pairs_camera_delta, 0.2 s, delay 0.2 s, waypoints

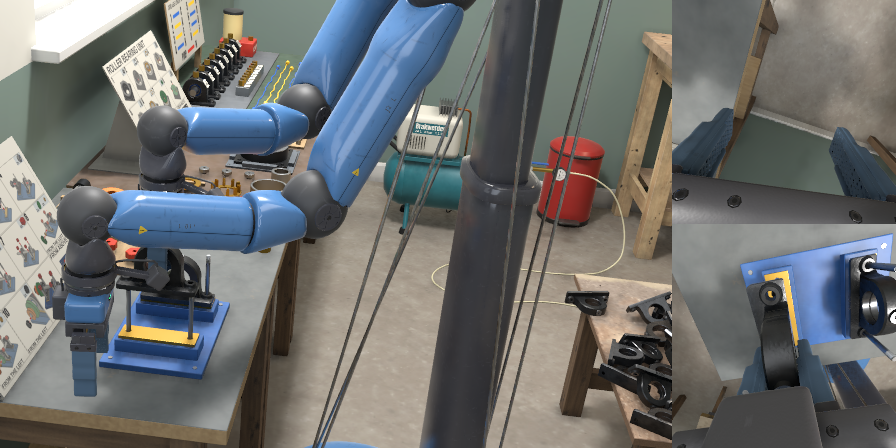R -280 63 1419, -9 91 41, 8 -41 91, 27. L -333 192 1210, -9 91 41, 9 42 -90, 94. Base. Camera 832, 9 -91 -41

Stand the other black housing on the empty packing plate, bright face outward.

R: position x=+5 y=+1 z=-1 rotation rx=+0.3 ry=-0.1 rz=+0.0 grip=-27 | L: position x=+0 y=-1 z=+0 | base forward=+0 left=+0 turn_left=+0.0
